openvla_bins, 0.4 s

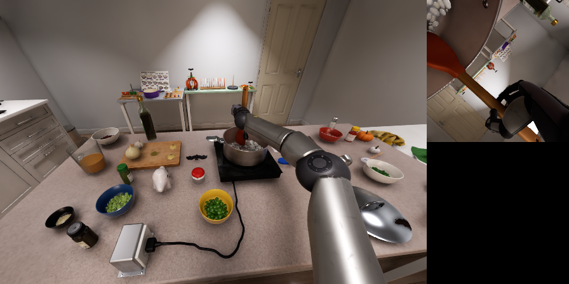R 153 -155 709, 65 -28 71, -75 -37 54, 7, tips 14 25 90, 15 52 91, 5 38 53, -8 37 47. Base. Head -6 35. Camera 1464, 0 -81 -58

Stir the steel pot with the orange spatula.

114 148 99 128 128 128 0 128 128 128 128 128 128 128 128 128 128 128 128 128 128 128 128 128
